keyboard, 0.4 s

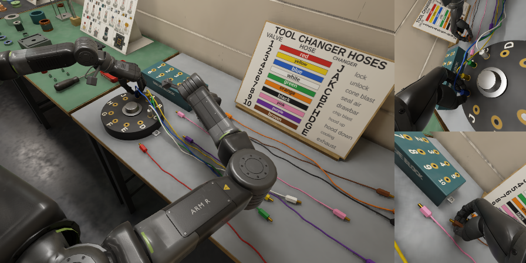R 25 613 652, 0 100 0, 46 0 89, 12, tips 15 32 125, 24 59 126, 7 59 126, -10 41 57, -22 41 52. L -228 577 748, 6 97 24, -99 8 -7, 11, tips 15 -32 125, 25 -59 127, 7 -57 126, -10 -43 56, -22 -42 51. Base. Camera 645, 0 73 68, 100 0 0

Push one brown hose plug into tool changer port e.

R> a5 r31 s2 k1 q5 l11 x12 thumb -1 -3 1 L> z19 thumb 0 7 0 index -1 -9 -1 middle 0 -14 -1 ring 0 3 5 little 1 2 3
